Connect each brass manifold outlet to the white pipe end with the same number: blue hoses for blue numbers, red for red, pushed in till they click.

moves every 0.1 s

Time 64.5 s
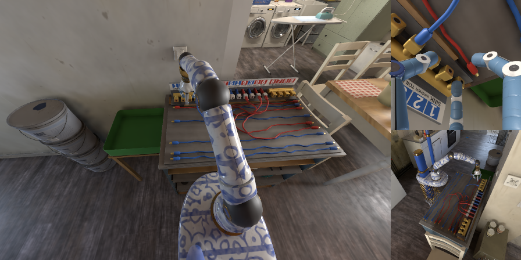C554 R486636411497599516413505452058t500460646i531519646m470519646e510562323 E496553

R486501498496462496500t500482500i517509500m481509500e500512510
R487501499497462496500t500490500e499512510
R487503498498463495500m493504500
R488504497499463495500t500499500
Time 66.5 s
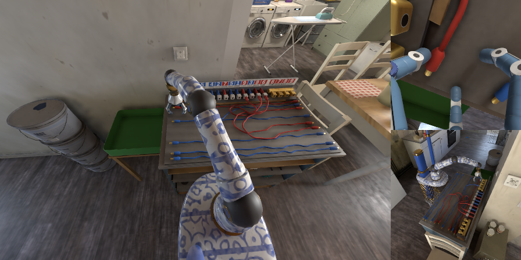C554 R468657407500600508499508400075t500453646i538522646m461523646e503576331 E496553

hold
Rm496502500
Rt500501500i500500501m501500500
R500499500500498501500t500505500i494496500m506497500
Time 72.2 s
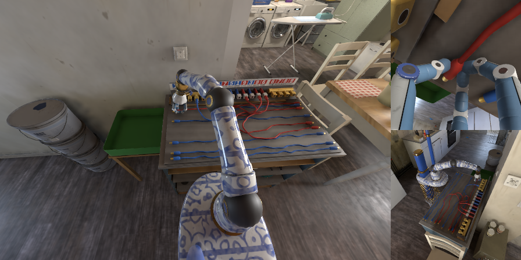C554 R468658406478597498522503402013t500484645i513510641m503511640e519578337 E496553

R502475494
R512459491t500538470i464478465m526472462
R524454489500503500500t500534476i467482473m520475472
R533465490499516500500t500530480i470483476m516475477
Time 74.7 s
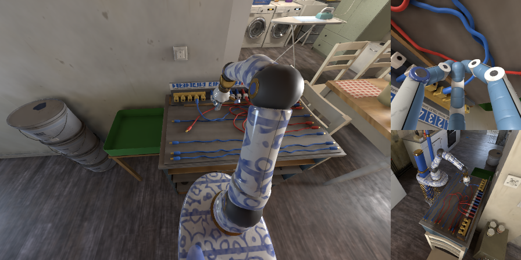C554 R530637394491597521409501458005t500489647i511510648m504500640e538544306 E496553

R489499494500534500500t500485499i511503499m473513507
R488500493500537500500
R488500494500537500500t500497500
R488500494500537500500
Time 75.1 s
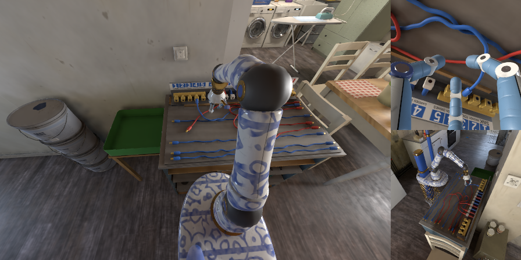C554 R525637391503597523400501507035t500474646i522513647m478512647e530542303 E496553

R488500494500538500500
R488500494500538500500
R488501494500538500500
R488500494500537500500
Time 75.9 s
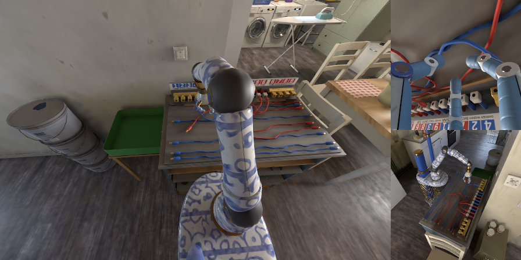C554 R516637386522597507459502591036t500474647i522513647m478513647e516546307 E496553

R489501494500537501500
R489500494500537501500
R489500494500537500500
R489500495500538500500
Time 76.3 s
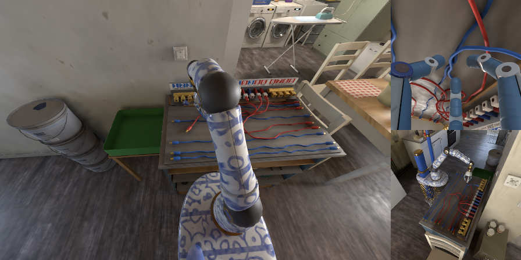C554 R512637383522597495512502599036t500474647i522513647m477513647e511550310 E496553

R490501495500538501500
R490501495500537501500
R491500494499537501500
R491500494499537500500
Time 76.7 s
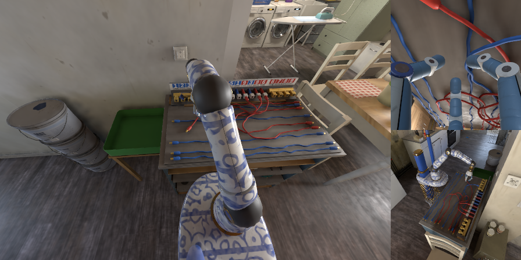C554 R507637381516597484561503579036t500474647i522513647m477513647e508553313 E496553

R492501495500537500500e493505503
R492501496500537500500
R493501496500537501500
R494501496500537501500
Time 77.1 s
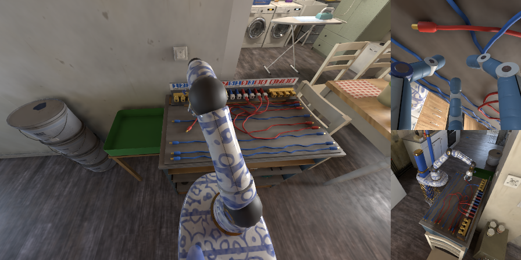C554 R504638379506597478593503536036t500474647i522513647m477513647e506555314 E496553

R495501496500537501500
R495501496500538500500
R493503495500535500500
R483509490500527501500
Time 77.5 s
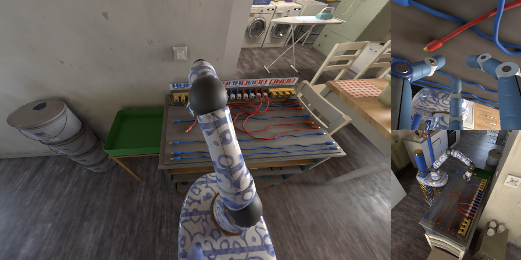C554 R501639377494597478599503484036t500474647i522513647m477513647e505554313 E496553

R476515486501517501500
R476518485500508500500
R482517489
R490510495500500500500
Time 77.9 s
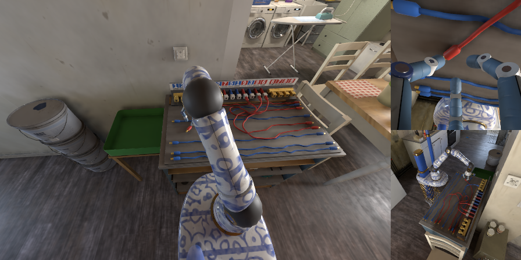C554 R491645372490597479595503469036t500474647i522513647m477513647e502553310 E496553

R497503498
hold
hold
R501507498500504500500
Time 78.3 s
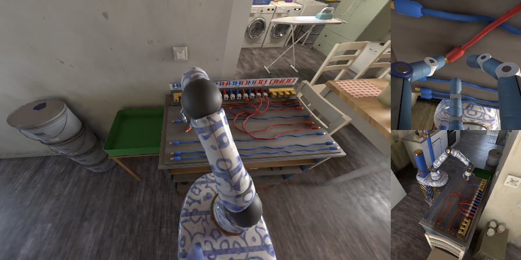C554 R491646371490597480595503469036t500474647i522513647m477513647e502553309 E496553

R501514495500509500500
R501520494500509500500
R501522495500506500500
R501520498500503500500
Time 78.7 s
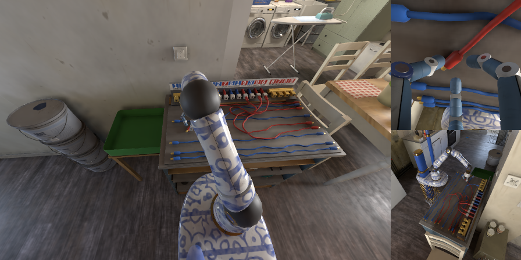C554 R491654369488597481591503459036t500474647i522513647m477513647e501554310 E496553

R500514500
R500507500
R500503499
Ri502501501
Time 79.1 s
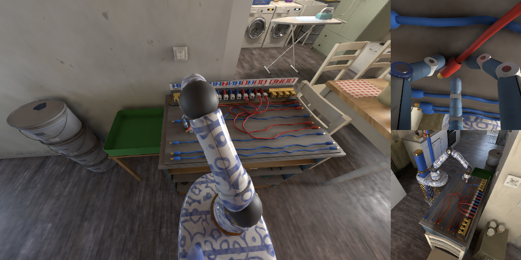C554 R491657369488597481591503458035t500474647i521512645m477513647e500555311 E496553

hold
Rt500503500i500500501m503499500
R499503499t500505500i498499501m505497500
R499504499t500505500
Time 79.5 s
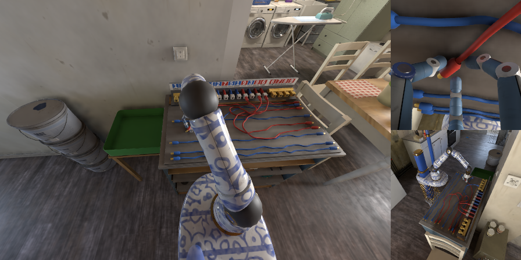C554 R491657369488598482591503458030t500477647i520512645m480511647e500555311 E496553

R499504499t500505500i498499501m505497500
Rt500505500m505497500
R498505499t500499500i498499502m505497500
Rm501500500
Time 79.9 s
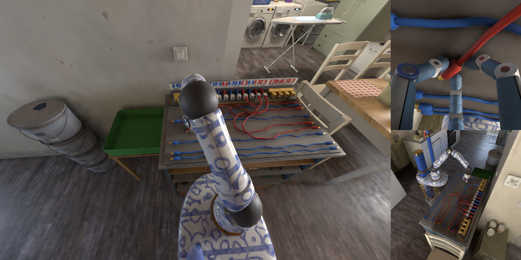C554 R491657370488598482591503458024t500479647i519511645m485509647e500555311 E496553

R498506498m500500499
Ri498498501
hold
hold
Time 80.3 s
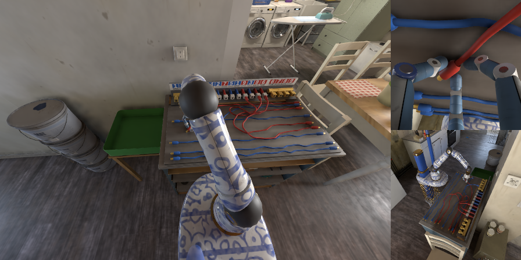C554 R492658370489598482591503458024t500478647i518510645m484509646e500555311 E496553

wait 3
Ri501500502
Rt500517492i482489490m520488487
Rt500533479i465479471m537478467
Rt500541468i457475453m543474449
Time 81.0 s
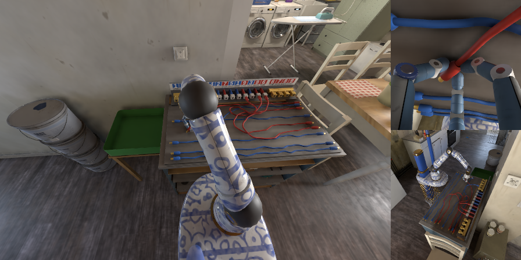C554 R491658370488598482591503458012t500481645i510508642m495509641e500555311 E496553

Ri463476458m535474457
R500493499i465477460m531474459
R500480499
R506464501t500537472i466478464m529475463
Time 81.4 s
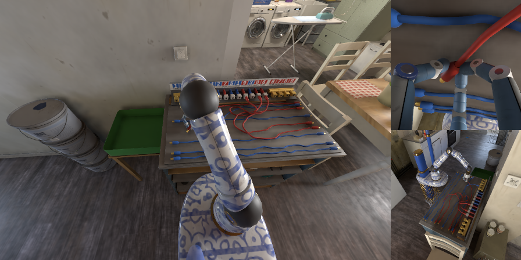C554 R491655369488597481591503458010t500482645i509508641m499509640e501554310 E496553

R516454503500498500500t500533478i470480472m525477472
R519461504500488500500t500531480i472481475m523478475
R515478504500475500500t500535476i468479469m526476469
R511492504499466499500t500538471i465477462m529474462e500504506
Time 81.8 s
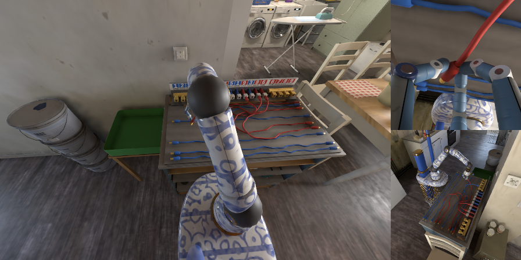C554 R497640371491598480597504474010t500482645i509508642m499509640e505550307 E496553

R510496504499463499500t500539469i464477459m530474459e499505506
R513497504500462500500e502503504
R517497504500462500500
R519497504500462500500
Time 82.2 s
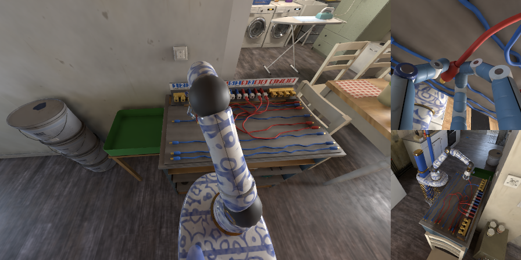C554 R503639372503597478596503528010t500482645i509508641m500509640e506551309 E496553

R521497505500463499500
R522498505500463499500
R521498505500462500500
R521497505500462500500
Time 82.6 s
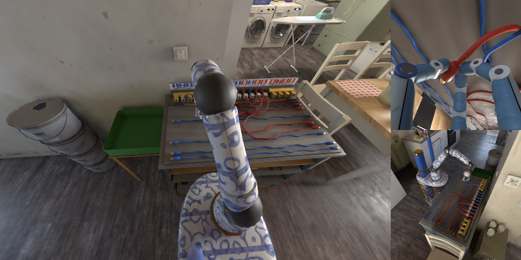C554 R512638374514597483568503573010t500482645i509508641m500509640e510549309 E496553

R521497505500463500500
R521497504500463500500
R522497504500462500500
R522497504501462499500
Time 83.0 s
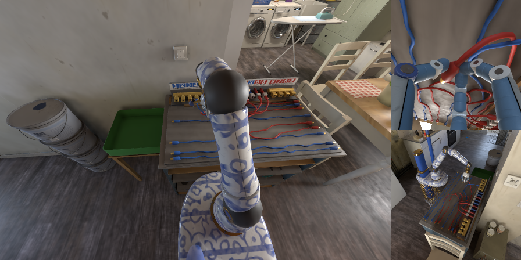C554 R521637376521598492520503598010t500482645i509508641m500509640e515546306 E496553

R522497505501463499500
R521497505500463500500
R522497505500462500500
R523497504500462499500
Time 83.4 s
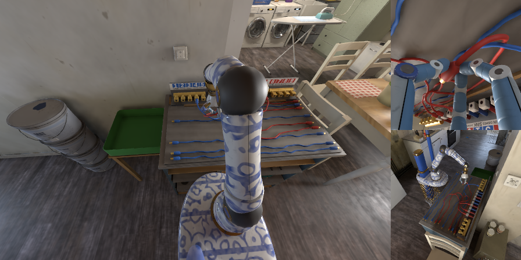C554 R531636379522598505467503594010t500482645i509508641m500509640e521542301 E496553

R522497504500463499500
R521498504500463500500
R520498505500462500500
R519498505500462500500
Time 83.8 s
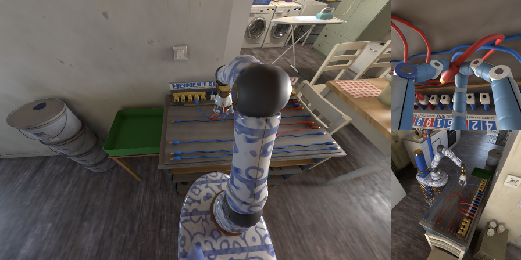C554 R539635381516597515423503564010t500482645i509508641m500509640e528539298 E496553

R517499505500462500500
R516500505500462500500
R514500506500462499500
R515501508500464499500
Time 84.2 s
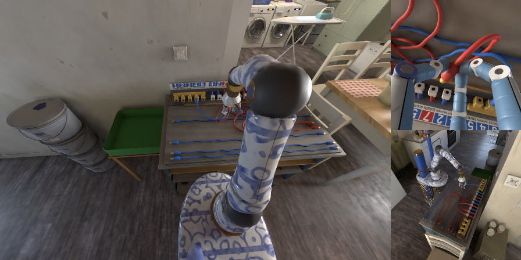C554 R545635384506597521401503515010t500482645i509508641m500509640e535539297 E496553

R516502511500467500500
R518509522500476500500
R517520538500488500500
R511528550
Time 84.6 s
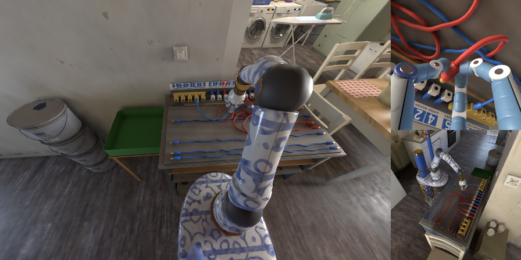C554 R552639393498598522402503481010t500482645i509508641m500509640e542544306 E496553

R503531554
R498527547e498535542
R496520536
R497510523
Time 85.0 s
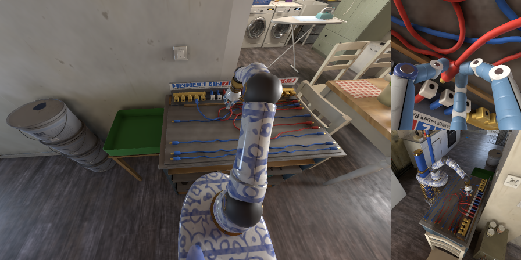C554 R553650412498598521402502480010t500482645i509508641m500509640e543558324 E496553

R499504510
Rt500537473i465478462m528475463
Rt500532478i469481470m524477471
Rt500529482i472483476m521479477
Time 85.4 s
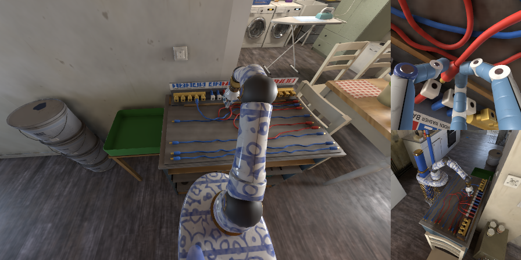C554 R553651415498598522402503481010t500482645i509508641m500509640e543561326 E496553

hold
hold
hold
hold
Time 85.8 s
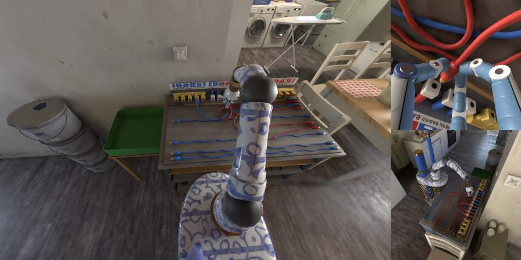C554 R553651415498598522402503481011t500482645i509508642m499509640e543560326 E496553

R500499501500501500500
R499498504500505500500
R498498507500509500500
R497498510500509500500
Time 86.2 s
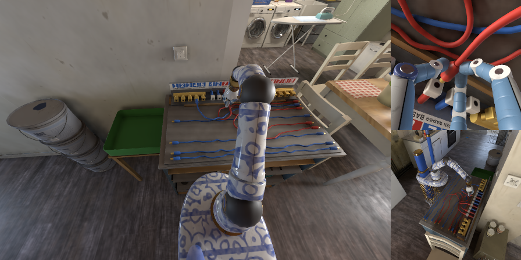C554 R552651416500598522401503487011t500482645i509508642m499509640e541561327 E496553

R498498512500506500500
R499500512500503500500
R499500511
R498500510501502500500
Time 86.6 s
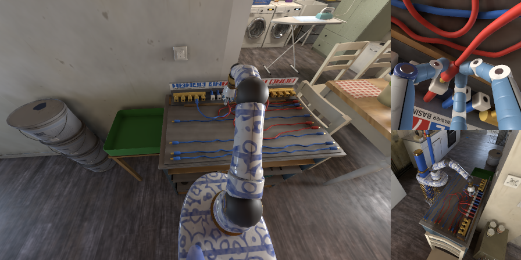C554 R552650421501598522400503493011t500482645i509508642m500509640e540566330 E496553

R498499510501504500500
R497499510501505500500t500531480i470482472m523478474
R497500511500506500500t500535476i467480466m526476468
R497499511501506500500t500538472i464478460m528475462
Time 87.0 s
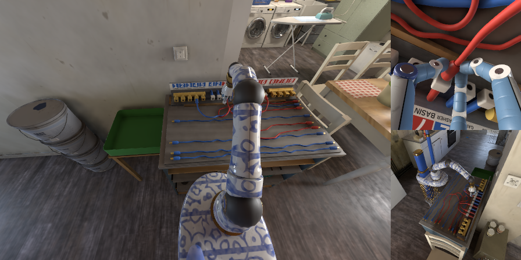C554 R551650424503598521400503500011t500481645i510507642m501509640e539569333 E496553

R497500513501505500500t500539469i462478457m529474459
R496499512501503500500t500540469i462478459m528474460
hold
hold
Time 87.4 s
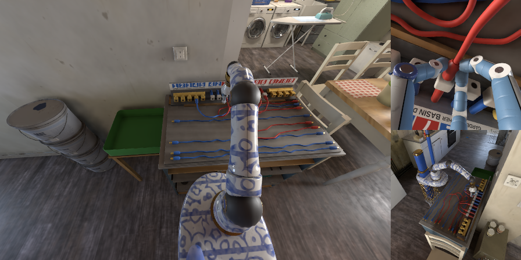C554 R551651426504598520400503506012t500481645i512505642m503508639e538571335 E496553

R499499503501500500500t500536475i464481467m524478468
R501500499500500500500t500517492i482491489m512489489
Rt500499500i499500500m500499500
Rt500499500i501500500m499500500
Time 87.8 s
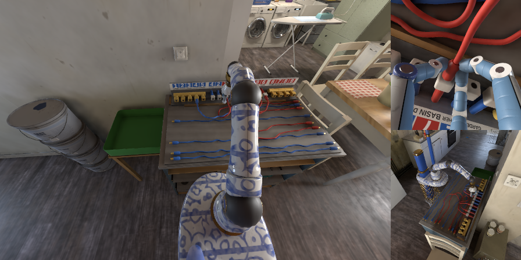C554 R551651425504598520400503506013t500480646i513506643m503508640e538570333 E496553

Rt500499500m499501500
Rt500501499i498499499
R500500499
Rt500502499
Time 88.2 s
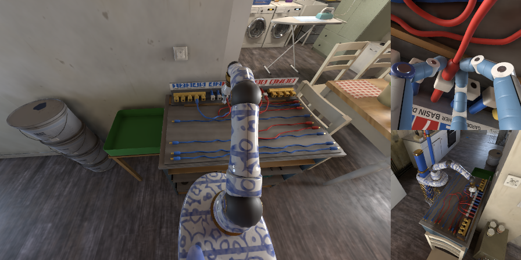C554 R551651425504598520400503506016t500477646i514506643m501509640e538570333 E496553

R499493497t500501499i499500499m500500499
R497481491
R489473478i499500500
R479473462t500499500i501501501m494501502
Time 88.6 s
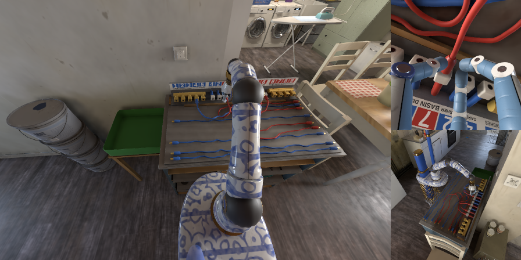C554 R549644420504598521400503506015t500478645i514506642m501509639e537564329 E496553

R472478451t500496501i505504503m484506505
R468483445i506505503m482504506
R465488443i506505503m484502505
R464491443t500499501m490500503
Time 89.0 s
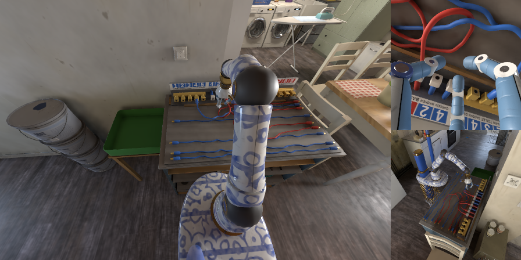C554 R536637399504598521400503506030t500475646i520511645m484513645e531546310 E496553

R466494448499492500500i503502501
R471497457499478500500
R474499462498467500500m498500500
R474501463499462500500
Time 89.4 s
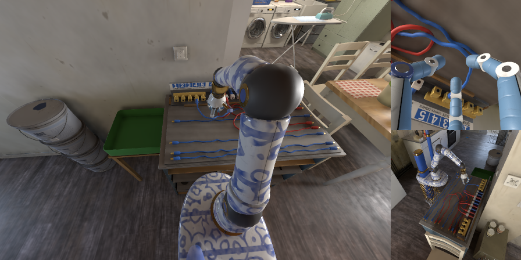C554 R524635380499598522402504480035t500474646i522512646m478513646e530538294 E496553

R472501462499461500500
R471501462499461500500
R471502463499462500500
R472502463500462501500
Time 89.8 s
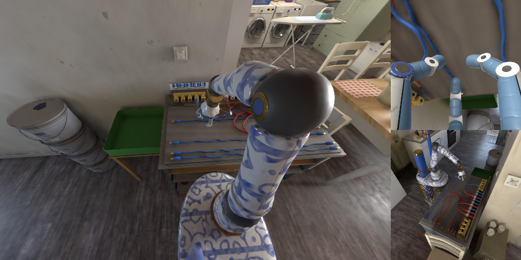C554 R511636365488598518428504431035t500474647i522512646m477513646e531534284 E496553

R472502463500461501500
R471501462499461500500
R472502463499462500500
R473502465499462501500
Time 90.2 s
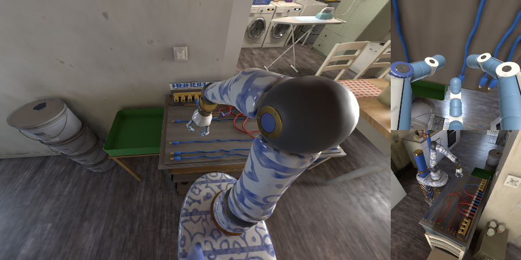C554 R499637349480598509475504403035t500474647i522512646m477513646e531533276 E496553

R478503472499468501500
R486503482499480500500e504500500
R492502490499490500500e509500502
R495501492500493501500e511500503
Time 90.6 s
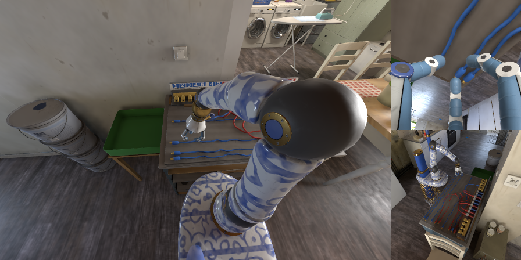C554 R493638340479598502507503400035t500474647i522512646m477513646e532532275 E496553

R494501492500493501500e510500503
R493501492500494501500e510501503
R493502492499494501500e509501504
R494501492500493500500e507501503
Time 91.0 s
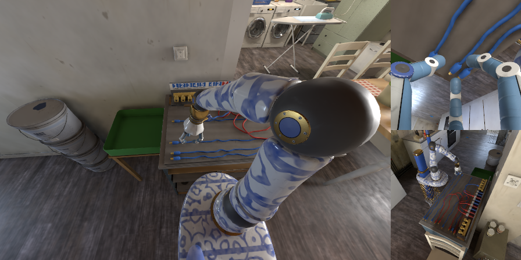C554 R490638336478597500516503401035t500474647i522512646m477513646e536533276 E496553

R487506483500494500500e504500500
R476514467e501500496
R472517460e503500499
R477515466e506501504
